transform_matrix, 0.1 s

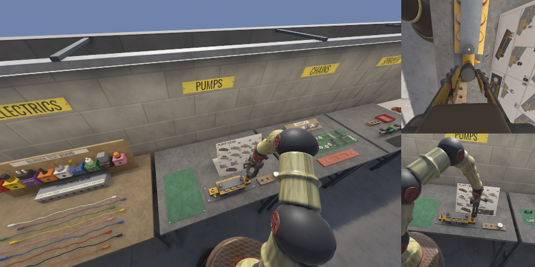R 606 -144 141, -1 -1 -100, 90 44 -1, 40. Base. Camera 63 195 1058, 72 5 -69, 7 -100 0
matrix: -0.440 0.898 -0.008 0.606 0.898 0.439 -0.006 -0.144 -0.001 -0.010 -1.000 0.141; gripper: 0.040
base: 0.000 0.000 0.000

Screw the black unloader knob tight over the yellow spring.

matrix: -0.439 0.898 -0.008 0.605 0.898 0.439 -0.004 -0.143 0.000 -0.009 -1.000 0.138; gripper: 0.031
